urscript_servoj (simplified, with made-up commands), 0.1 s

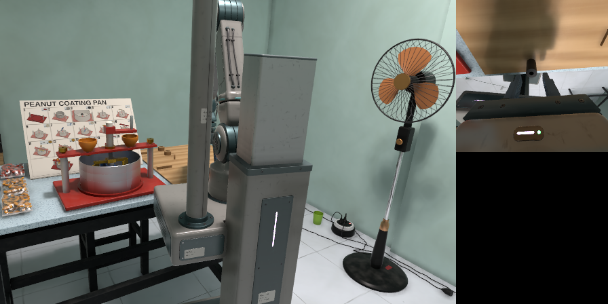R joints 0 17 -2 137 -5 40 -12, 344 -23 80, -23 -6 -97, 25 -97 0, 44. Torso joints 400. Base. Camera -785 361 489, 89 -36 -29, -35 -93 7
servoj([-0.0085, 0.2957, -0.0373, 2.3848, -0.0921, 0.6985, -0.2057])
rq_move(154)
set_torso([0.400])
set_base([0.000, 0.000, 0.0000])

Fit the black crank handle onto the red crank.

servoj([-0.0088, 0.3067, -0.0376, 2.3867, -0.0926, 0.6853, -0.2040])
set_base([0.000, 0.000, 0.0004])
